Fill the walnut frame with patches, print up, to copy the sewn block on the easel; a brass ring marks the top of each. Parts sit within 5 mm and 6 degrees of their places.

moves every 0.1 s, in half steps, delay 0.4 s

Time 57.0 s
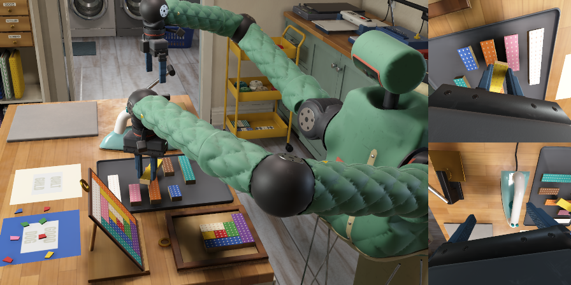C527 R457633631500600500545500411110e536614723 L460675539499600500403499525029e538615439

L546496447500538500500
L546498447500538500500
L546498447500538500500e530518457
L546498447498538499500e536512455
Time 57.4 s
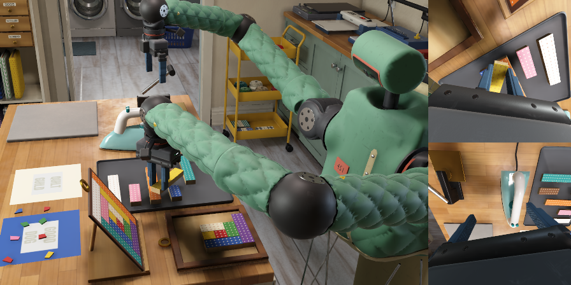C527 R457633631500600500545500411110e536614723 L469676528500600500414500552029e545617426

L546498447498538499500e535516457
L546500447500540500500e535524457
L538502454500540500500e528524465
L531502464500538500500e522520473
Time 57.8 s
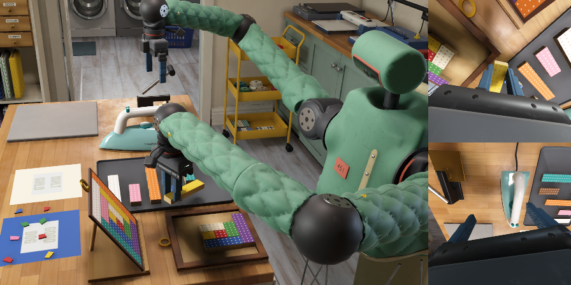C527 R457633631500600500545500411110e536614723 L479676516500600500433499574029e554621414

L520504477501532498500e510520485
L513506487501528498500e502520492
L508506493500518500500e499512497
L506504496500508500500e495510502
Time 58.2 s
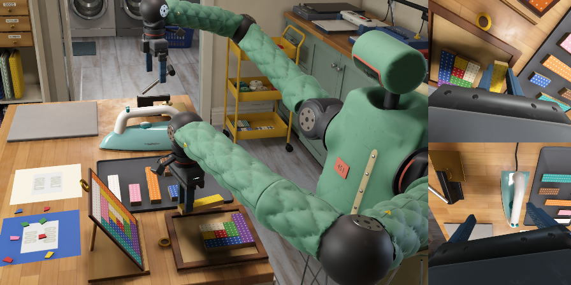C527 R458633631500600500545500411110e536614723 L489676505499600500461500592029e564624402

hold
hold
hold
L502506496499500502500
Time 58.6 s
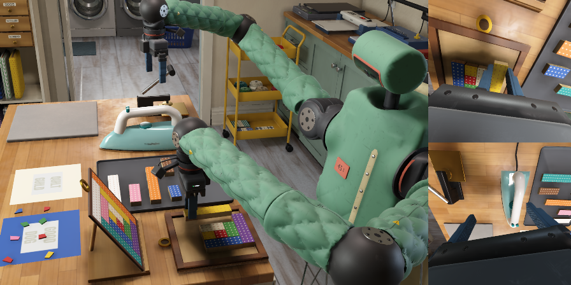C527 R457634631500600500545500411110e536614723 L491678502500600500477500597029e566626400

L502514496499502502500
L505516494
L509514495
L508512497
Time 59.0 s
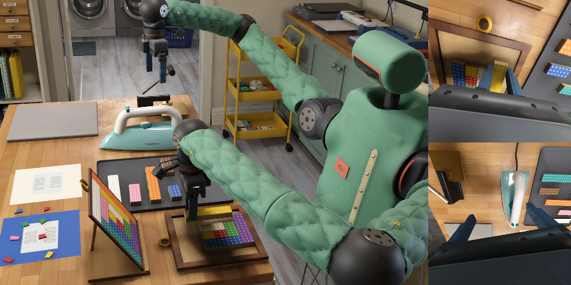C527 R457633631500600500545500411110e536614723 L491678502500600500478500598029e566627400

L505508498
L503506499
L503504499500500500510
L503500499500500500507
